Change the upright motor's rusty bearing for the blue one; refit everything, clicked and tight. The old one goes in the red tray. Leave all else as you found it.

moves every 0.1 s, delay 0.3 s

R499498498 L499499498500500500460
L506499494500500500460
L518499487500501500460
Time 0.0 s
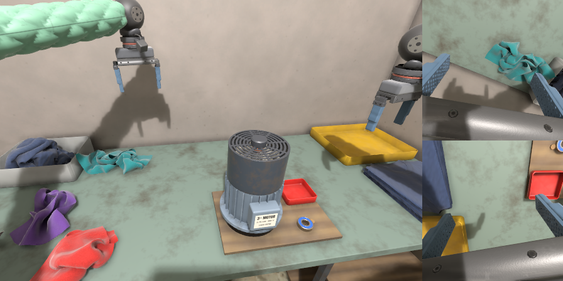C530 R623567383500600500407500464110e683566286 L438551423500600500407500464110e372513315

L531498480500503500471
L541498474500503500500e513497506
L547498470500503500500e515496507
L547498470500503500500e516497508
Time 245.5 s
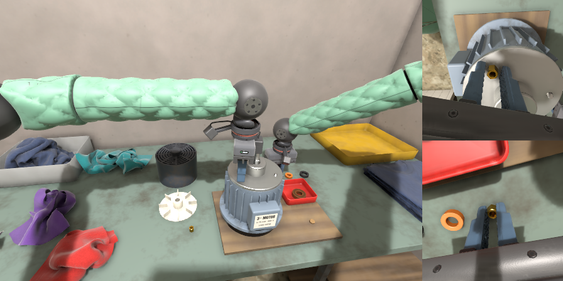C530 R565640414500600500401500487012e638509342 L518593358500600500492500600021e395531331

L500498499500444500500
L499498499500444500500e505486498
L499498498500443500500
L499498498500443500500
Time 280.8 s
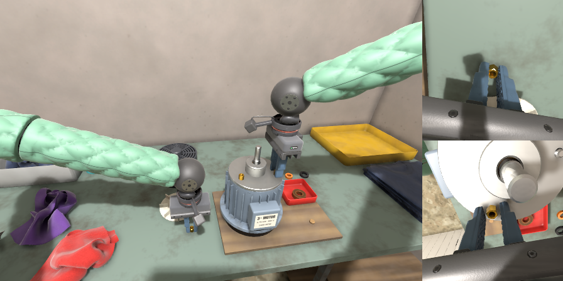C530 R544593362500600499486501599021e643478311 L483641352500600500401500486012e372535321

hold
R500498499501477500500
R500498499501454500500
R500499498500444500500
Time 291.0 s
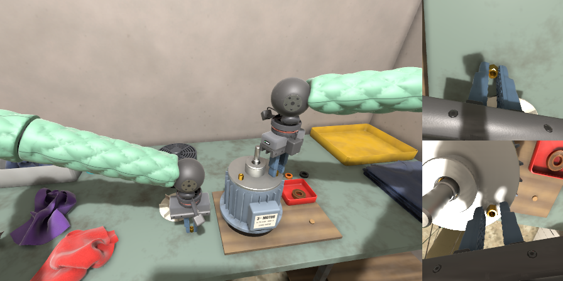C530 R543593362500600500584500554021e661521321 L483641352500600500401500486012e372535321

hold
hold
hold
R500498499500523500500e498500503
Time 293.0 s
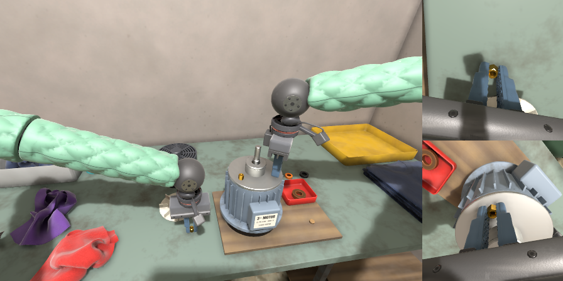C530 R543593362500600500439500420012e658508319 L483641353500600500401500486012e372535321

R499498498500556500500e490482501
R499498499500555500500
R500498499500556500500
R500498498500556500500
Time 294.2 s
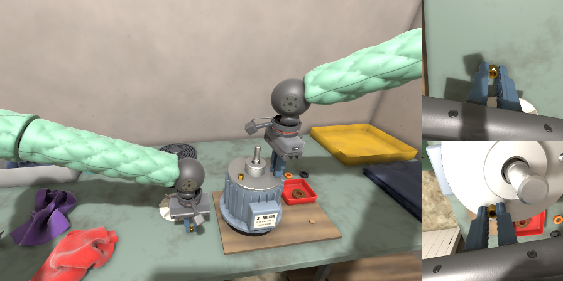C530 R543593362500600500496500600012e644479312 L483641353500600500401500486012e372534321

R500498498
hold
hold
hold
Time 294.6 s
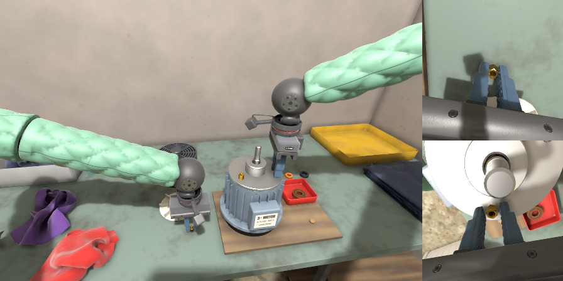C530 R544593362500600500507500600021e643478311 L483641352500600500401500486012e372534321

hold
R499499499500477500500
R499499499500454500500
R500499499500446500500
R500498498501445500500
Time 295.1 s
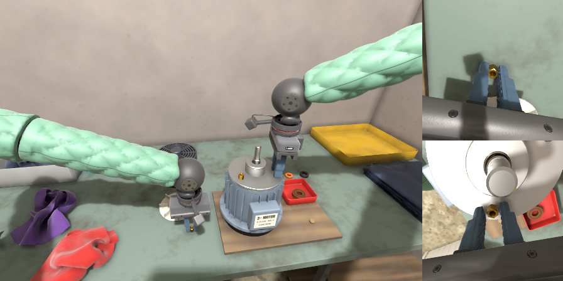C530 R543593362500600500493500600021e645480312 L483641353500600500401500486012e372534321

R499498498501445500500
R499498498500444499500
R499498498500444499500
R499499499500444500500
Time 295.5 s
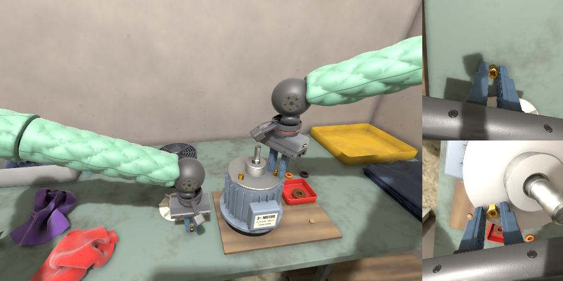C530 R543593362500600500423500564021e651492314 L483641352500600500401500486012e372534321

R500499499500444500500
R500499498500444500500e506520509
R500498498500445500500
R500498499500445500500
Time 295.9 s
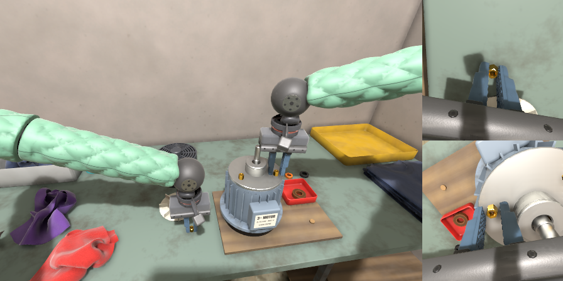C530 R543593362500600500400500497021e655499316 L483641352500600500401500486012e372534321

R499499499500444500500e502515508
R499498498500444500500
R499499498500445499500
R499498499501444500500e500511507
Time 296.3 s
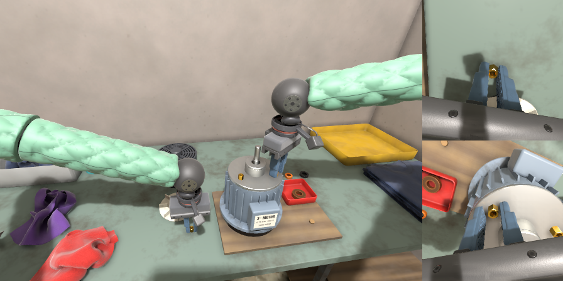C530 R543593362500600500442500418021e658509319 L483641352500600500401500486012e372534321

R500498498500444500500
R500499498500445500500
R500499499500443500500e499509506
R499498499500444500500
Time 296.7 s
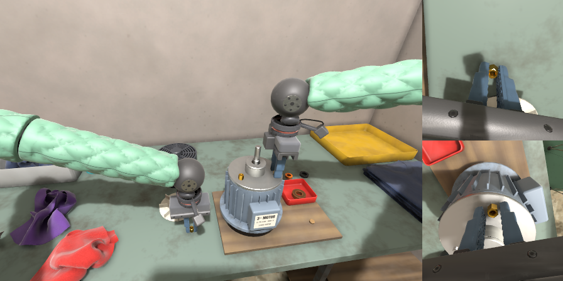C530 R543593362500600500520500402021e660514320 L483641352500600500401500486012e372535321

R499498499500445500500
R499498498501445500500e500508505
R500499498501444500500
R500499498500444500500
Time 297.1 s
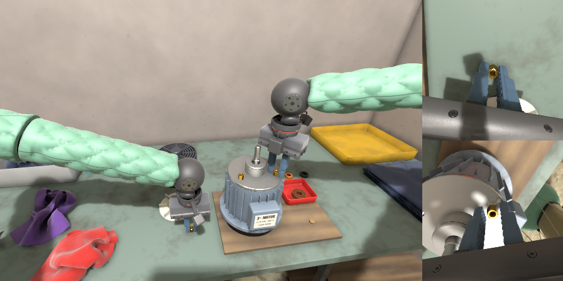C530 R543593362500600499586500448021e660517321 L483641352500600500401500486012e372534321

R500498499500450500500
R499498499500460500500e499506505
R499498498500476500500
R499499498500492500500
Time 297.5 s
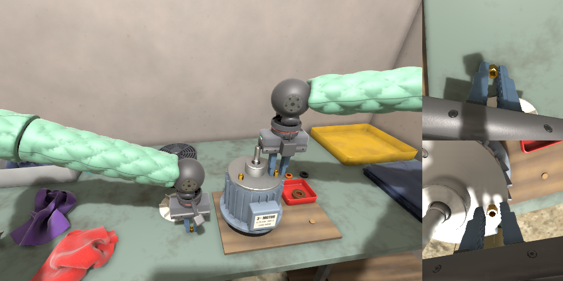C530 R543593362500600500597500524021e661520321 L483641352500600500401500486012e372535321

hold
R500499499500500500479
R500498499
hold
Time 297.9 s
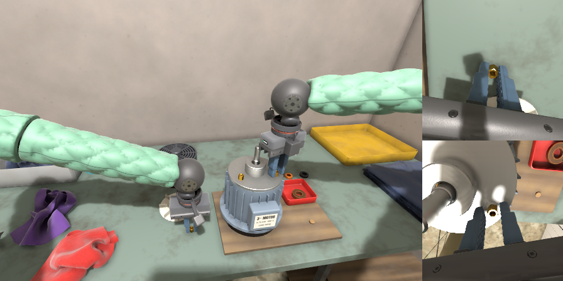C530 R543593362500600500589500545021e661522322 L483641352500600500401500486012e372535321

hold
hold
hold
R500498498500523500500
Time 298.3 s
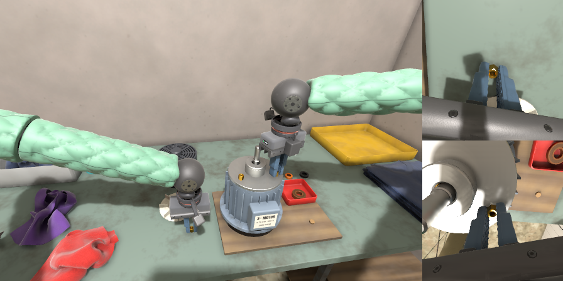C530 R543593362500600500589500545012e662522322 L483641352500600500401500486012e372535321

R500498498500546500500
R500498498500556500500e495491501
R500498498500556499500
R499498498500557499500e496492503
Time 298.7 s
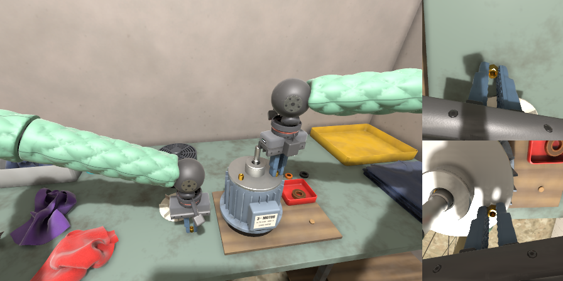C530 R543593362500600500599500514012e661521321 L483641352500600500401500486012e372535321

R499498498500556500500
R500498498500555500500
R500498498500555500500
R499498498500556500500
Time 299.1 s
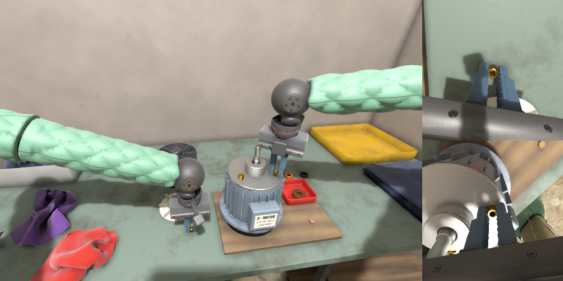C530 R543593362500600500577500436012e661518321 L483641352500600500401500486012e372534321

R499498499500556500500e494489502
R499498499500557500500
R499498499500557500500
R499498499500556500500e494486501
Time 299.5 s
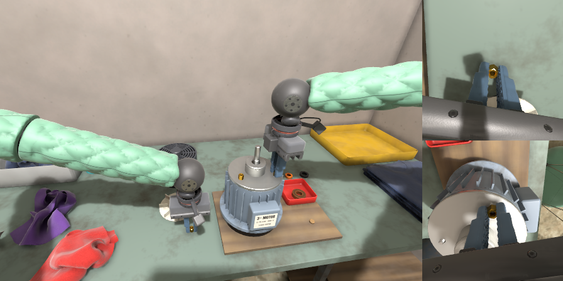C530 R543593362500600500507500400012e659513320 L483641352500600500401500486012e372534321

R499498499500557500500
R499498499500555500500
R499498499500556500500e492486501
R499498499500556500500
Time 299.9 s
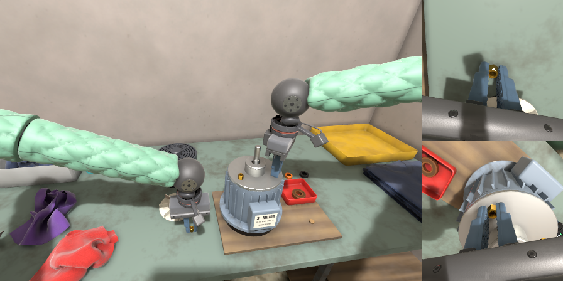C530 R543593362500600500431500427012e657507319 L483641352500600500401500486012e372535321

R500498499500555500500
R500498499500555500500
R500498499500556500500
R500498499500557500500e488480500
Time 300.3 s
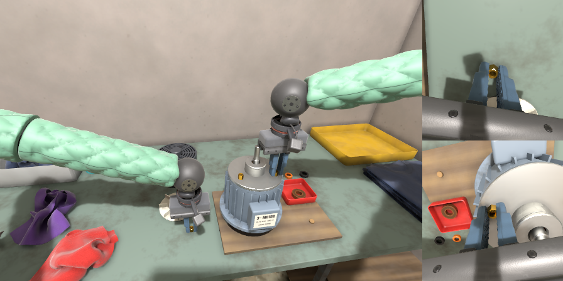C530 R543593362500600500400500501012e655500317 L483641353500600500401500486012e372534321

R499498499500557500500
R500498499500556500500
R500498499500555500500
R500498499500556500500
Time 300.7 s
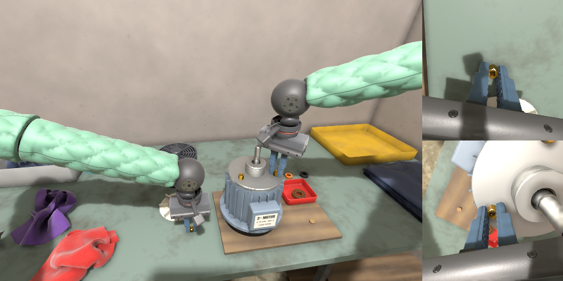C530 R543594362500600500434500575012e651491315 L483641353500600500401500486012e372535321

R500498499500552499500
R500498499500533499500
R500498499501513500500
hold
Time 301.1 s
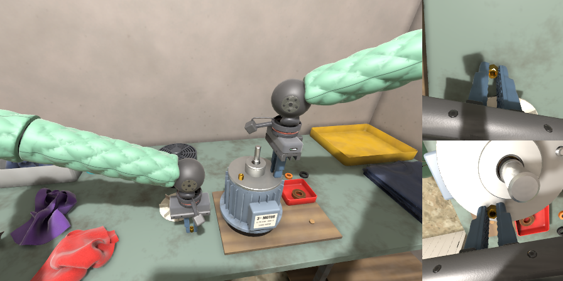C530 R543594362500600500505500600013e644479312 L483641353500600500401500486012e372535321

R500498498500501500500
hold
hold
R500498499500501500510
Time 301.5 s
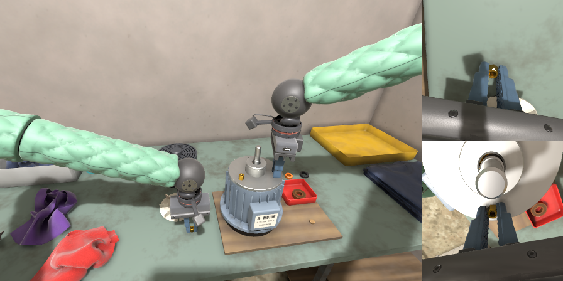C530 R543594362500600500516500599013e643478311 L483641353500600500401500486012e372535321

R500498499500501500508
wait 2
R499496498 L500497499
R499485498 L500488499
R499473498 L499476499
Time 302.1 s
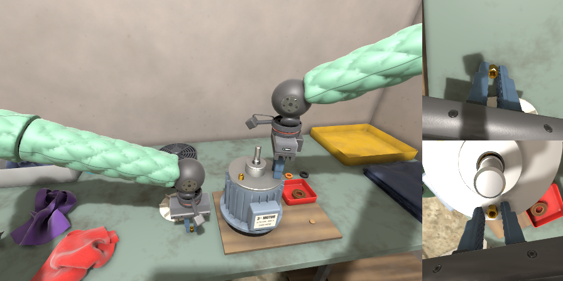C530 R544593362500600500517500599021e643478311 L483641352500600500401500486012e372535321

R500466498500499499500 L499462498e498482494
R502467501500496499500 L500453498e497477492
R511474511500488500500 L500448499500499500500e497475491
R522482523500478500531 L501446500e498476491
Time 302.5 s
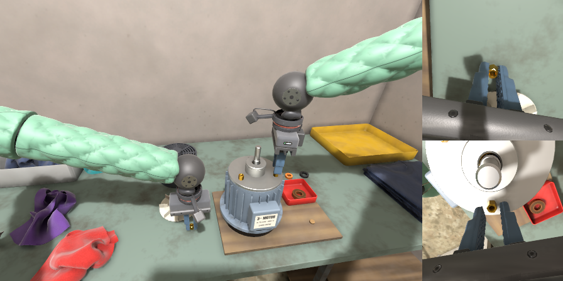C530 R543586362500600500517500599021e644476306 L483634352500600500401500486012e371529319

R531492533500469500500 L504446502499497500500e499474491
R535499537500464500500 L506447503499494500500
R538502540500461500500 L508446505500490500500
R538503539501461499500 L511447507500486500500
